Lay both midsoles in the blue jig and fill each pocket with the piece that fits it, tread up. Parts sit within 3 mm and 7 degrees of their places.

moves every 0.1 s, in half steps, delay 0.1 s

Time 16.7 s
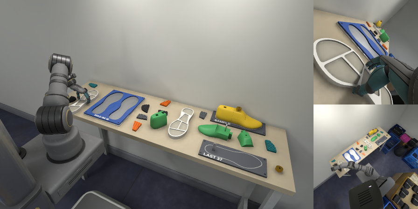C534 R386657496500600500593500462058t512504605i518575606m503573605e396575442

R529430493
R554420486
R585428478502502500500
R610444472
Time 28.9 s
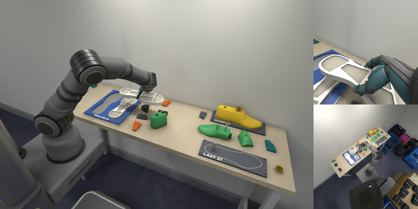C534 R476630471454587517533499594056t513506605i518573605m503576605e448553383

R399502549500416500500
R398504551500416500500
R397506549500416500500
R397508549500418498500
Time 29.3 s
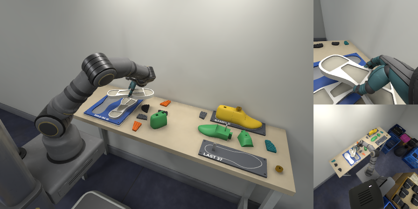C534 R461630478451587495489499599056t513506605i518573605m503576605e453558391

R395510550500418498500
R395512548500418498500
R393516548500416500500
R395524548500416500500t500520498i499489500m501491500
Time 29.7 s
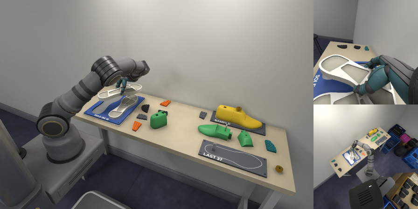C534 R443632485460588472443500582056t513506605i518573605m503576605e455567408

R395536548502418500500
R405558541502426500500
R420576533502438500500
R446582522500458500500
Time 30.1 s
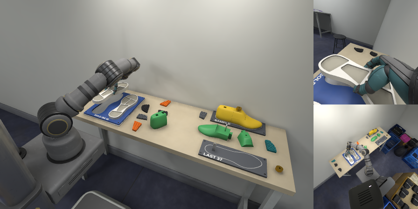C534 R428639492475588459415500552056t513506605i517573605m503576606e451579425

R468574512500476500500
R487552505
hold
hold
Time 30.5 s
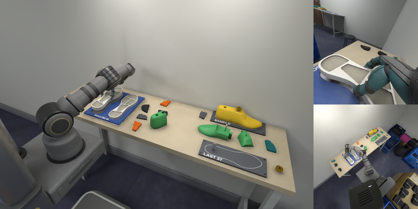C534 R424649493479588457410500543056t513506605i517573605m503577606e448586431

hold
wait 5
R499502494502502500500
R497506488
R497508488
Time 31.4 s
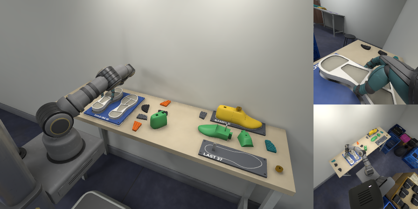C534 R424650493479588457410500543056t513506605i517573605m503577606e449586430

R500510492
R501510498
R502512500
R500512500
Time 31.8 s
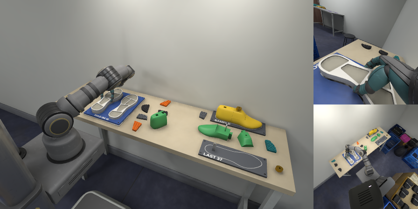C534 R424651492479588458410500544056t513506605i517573605m503577606e450585430

R500512500
R500510500t502520498m501490499
hold
hold
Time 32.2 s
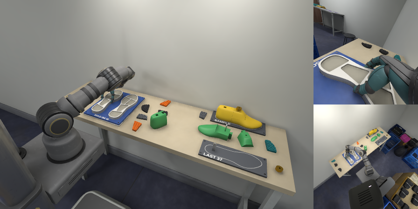C534 R424653492479588458410500543056t513506605i517573605m504576606e450586430

hold
hold
Rt500510500i500494500m500495500
R501500498498500500500t499500500i500500501m499500500
Rt500499500i500501500m500501500
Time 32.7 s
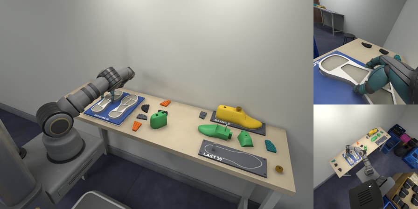C534 R424654492479588458410499544056t514506605i518573605m504576606e450587430

Rt500499500i500502500m500502500
R500500500498500500500t501499500i500502500m500502500
R500498500t501498500i500503500m500503500
R500492500t500491500i500508500m500510500
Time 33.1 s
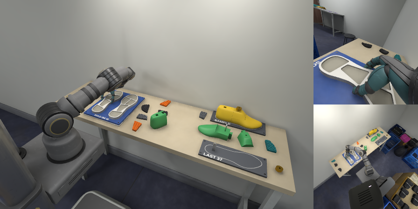C534 R424654492479588457410499544061t514504605i518576606m504578605e450587430

R500486500t499490500i500509500m500513500
R500468500m500509500
R500450500502500500500m500501500
R500440500m500496500
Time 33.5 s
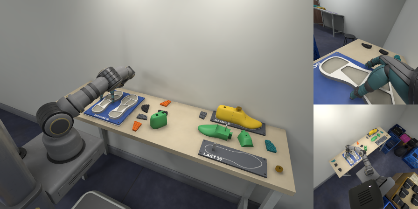C534 R424651492479588457410500544080t513494605i518585605m504590606e449585430

R501440498
R501458498502500500500
hold
R500490500
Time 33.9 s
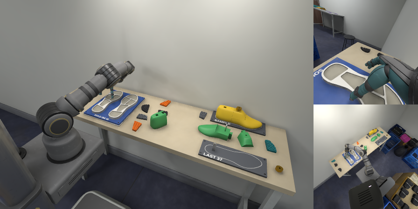C534 R424644492479588457410500544080t513493604i518585605m504586606e449581428

hold
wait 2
Rm499499500
Rt500499500i499501500m499486498
Rt500498499i497503499m500464486
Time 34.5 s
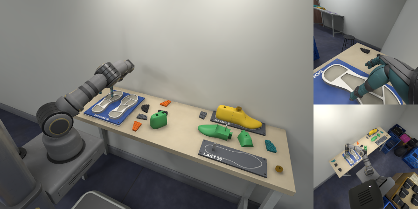C534 R424642492479588458410499544079t513493604i518585605m504586606e449581428

Rt500497499i496503499m501455467
Rt500497499i496503499m502467461
Rm501485471
hold
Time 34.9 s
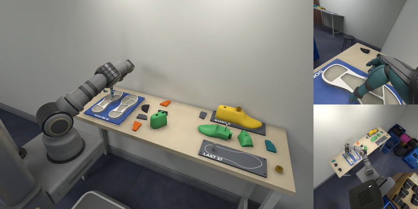C534 R424642492479588458410499544060t513491604i514588604m504540577e449581428

Rm500499495
hold
hold
B500498500
B500490500
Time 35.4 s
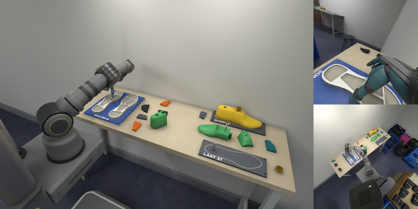C534 R424642492479588458410499544061t513489603i513589604m505537562e449581428

B500477500
B500462500
B500449500
B500440500
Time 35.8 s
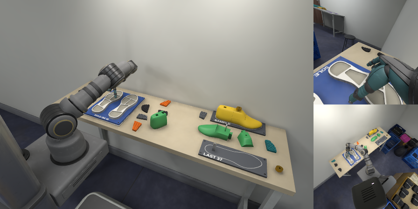C534 R433642487479588458410500544061t513489603i513589604m505537562e461581422

B501435500
B501434500
B501438500
B500446500
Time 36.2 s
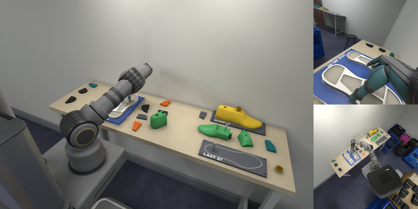C534 R457642477479588458410499544061t513489603i513589604m505537562e484581412

B500457500
B500471500
B500486500
hold
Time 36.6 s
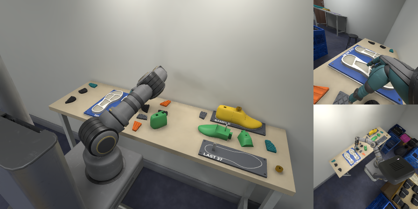C534 R471642470479588458410499544061t513489603i513589604m505537562e495581406

B500500500
B500498500
B500496500
B500495500
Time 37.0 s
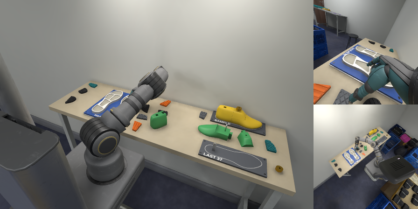C534 R471642470479588458410499544061t513489603i513589604m505537562e496581406

B500494500
B500493500
B500492501
B500492500
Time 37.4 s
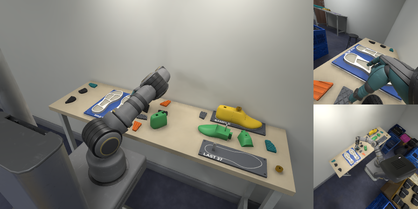C534 R473642468479588458410499544061t513489603i513589604m505537562e499581405

B500491500
B500490500
B500489500
B500489500
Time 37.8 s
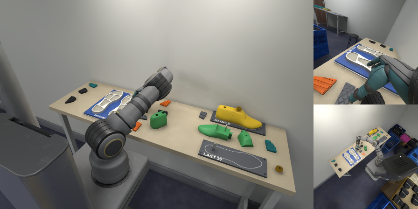C534 R476642467479588458410499543061t513489603i513589604m505537562e501581404

B500489500
B500488500
B500488500
B500488500
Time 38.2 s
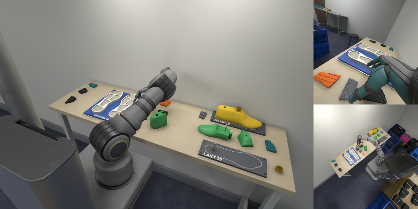C534 R481642465479588458410499544061t513489603i513589604m505537562e506581401

B500489500
B501489500
B501489500
B500489500
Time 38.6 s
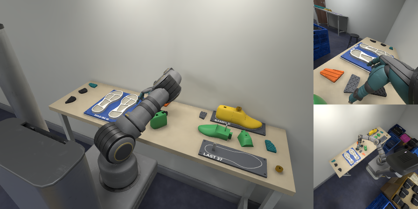C534 R485642463479588458410499544061t513489603i513589604m505537562e510581399

B500489500
B500490500
B500491500
B500492500
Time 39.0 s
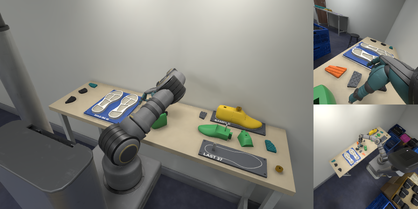C534 R489642461479588458410499544061t513489603i513589604m505537562e514581398

B500493500
B500494500
B500495500
B500496500
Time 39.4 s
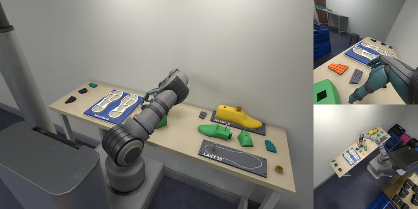C534 R491642460479588458410499544061t513489603i513589604m505537562e516581397

B500497500
hold
hold
hold
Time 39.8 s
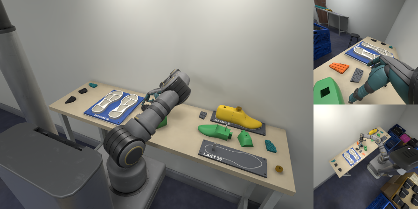C534 R492642460479588458410499544061t513489603i513589604m505537562e517581396

B500499500
hold
B500498500
B500498500
B500497500
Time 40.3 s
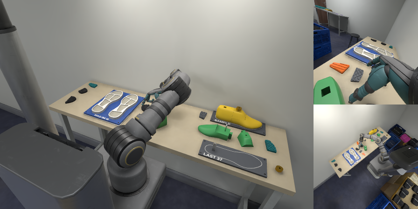C534 R492642460479588458410499544061t513489603i513589604m505537562e518581396

B500496500
B500496500
B500496500
B500496500
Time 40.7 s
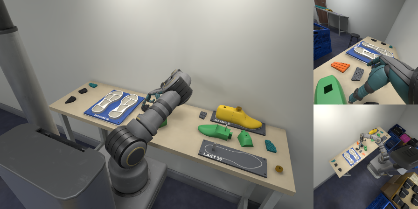C534 R494642459479588458410499543061t513489603i513589604m505537562e519581395

B500495500
B500495500
B500495500
B500495500
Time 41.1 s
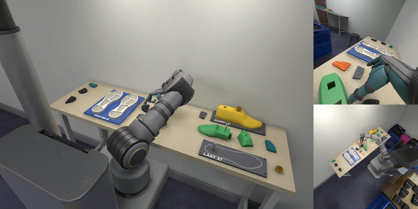C534 R495642458479588458410499544061t513489603i513589604m505537562e520581395

B500494500
B500494500
B500494500
B500494500
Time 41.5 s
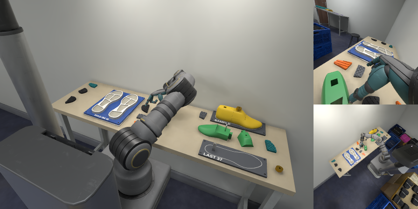C534 R497642457479588458410499543060t513490603i513589604m505537562e522581394

B500494500
B500494500
B500494500
B500494500
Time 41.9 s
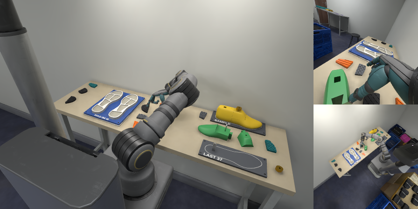C534 R499642456479588458410499543060t513490603i513589604m505537562e524581393

B500495500
B500495500
B500495500
B500495500
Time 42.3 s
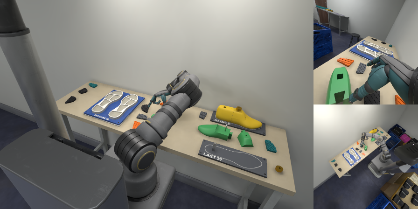C534 R501642455479588458410499543060t513490603i513589604m505537562e526581392

B500496500
B500496500
B500497500
B500497500
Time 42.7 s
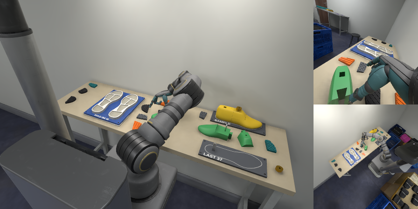C534 R503642455479588458410499543061t513490603i513589604m505537562e528581391

B500498500
B500498500
B500498500
hold
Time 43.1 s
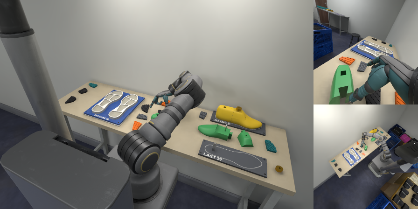C534 R504642454479588458410499544061t513490603i513589604m505537562e529581390

hold
hold
hold
hold
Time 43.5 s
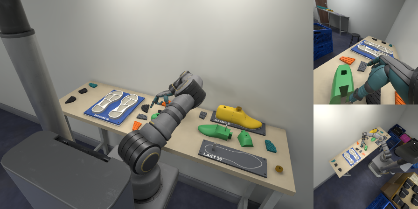C534 R504642454479588458410499543061t513490603i513589604m505537562e529581390

hold
R516484492502510500500t500506501i500494501
R537468484504522499500t500509501i500491501
R571460471505542497500t500509501i500491501
R597460459507560494500t500506500i500493500
R618470451508572492500t500501500i500498500
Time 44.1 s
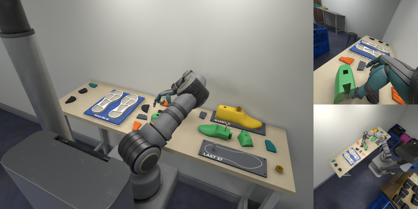C534 R510638452475589463416499554047t513498604i513580605m505537562e533574382

R628476444510580489500t500507501i500492501m500500499
R632484443510582489500t500503500i500499500m501500500
R632488443507582488500
R630492444505582488500
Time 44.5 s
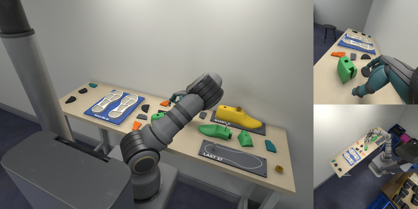C534 R526635445468592477441500580040t513503605i513574606m505537562e535565368

R630492444503582487500i500501500
R630494444503582487500
R630494444502582485500m499500500
R628498444500582485500
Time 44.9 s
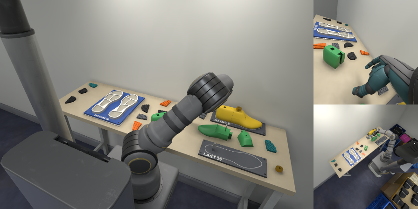C534 R546634437468594494480500598041t513503604i513576605m506537562e533558355

R629498446498582486500
R629500446497582486500
R629500448497584486500
R627500447495582487500
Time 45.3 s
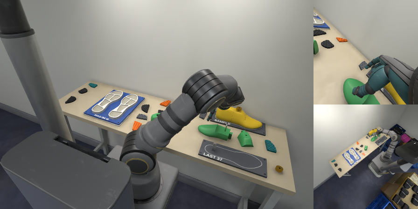C534 R569634428476597507529500596041t513503604i513576605m505536562e527552349

R627502449493582487500
R627504449491582488500
R628506451489584488500
R628506451489584488500
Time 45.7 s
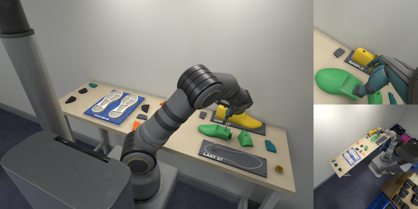C534 R588635420486598512567501574041t513503604i513576605m505536562e525551353

R628508453487582491500
R628512453487582491500
R629516454486582493500
R629522454484582494500
